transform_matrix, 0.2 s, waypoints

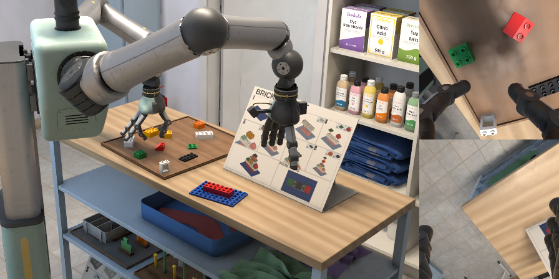R 550 -301 1143, 0 0 -100, 0 100 0, 126, tips 0 -75 145, 23 74 147, 0 74 147, -23 74 147. L 337 337 956, 0 0 -100, 100 1 0, 42, tips 0 31 145, 23 -101 131, 0 -29 147, -23 -98 133. Base. Camera -65 -1720 1835, 26 88 -39, 96 -28 1
right matrix: -1.000 0.000 -0.002 0.550 0.000 1.000 0.000 -0.301 0.002 0.000 -1.000 1.143; gripper: 0.126; thumb: 0.000 -0.075 0.145; index: 0.023 0.074 0.147; middle: 0.000 0.074 0.147; ring: -0.023 0.074 0.147
left matrix: -0.014 1.000 0.004 0.337 1.000 0.014 -0.003 0.337 -0.004 0.003 -1.000 0.956; gripper: 0.042; thumb: 0.000 0.031 0.145; index: 0.023 -0.101 0.131; middle: 0.000 -0.029 0.147; ring: -0.023 -0.098 0.133
base: 0.000 0.000 0.000

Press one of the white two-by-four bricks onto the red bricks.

right matrix: -1.000 0.000 -0.001 0.550 0.000 1.000 0.000 -0.301 0.001 0.000 -1.000 1.143
left matrix: 0.091 0.996 0.005 0.315 0.996 -0.091 0.004 0.383 0.004 0.005 -1.000 0.959; index: 0.023 -0.103 0.128; ring: -0.023 -0.103 0.129
